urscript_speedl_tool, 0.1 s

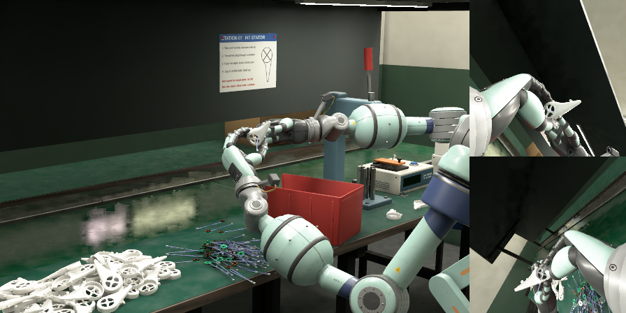R 66 265 1586, -53 -1 -85, -84 10 53, 0, tips 16 40 123, 16 55 125, 7 44 64, -10 43 57. L 43 275 1550, 42 -38 82, 86 46 -23, 34, tips 15 -19 124, 23 -67 125, 7 -67 126, -10 -43 56. Camera 539, 0 20 98, 100 0 0

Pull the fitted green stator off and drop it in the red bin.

speedl(in_tool([0.024, 0.001, -0.058, 0.00, 0.00, 0.00]), a=5) # right
rq_move(255) # right
set_thumb([0.000, 0.000, 0.000]) # right
set_index([0.000, 0.000, 0.000]) # right
set_middle([0.000, 0.000, 0.000]) # right
set_ring([0.000, 0.000, 0.000]) # right
speedl(in_tool([0.000, 0.000, 0.000, 0.00, 0.00, 0.00]), a=5) # left
rq_move(206) # left
set_thumb([0.000, 0.000, 0.000]) # left
set_index([0.000, 0.000, 0.000]) # left
set_middle([0.000, 0.000, 0.000]) # left
set_ring([0.000, 0.000, 0.000]) # left
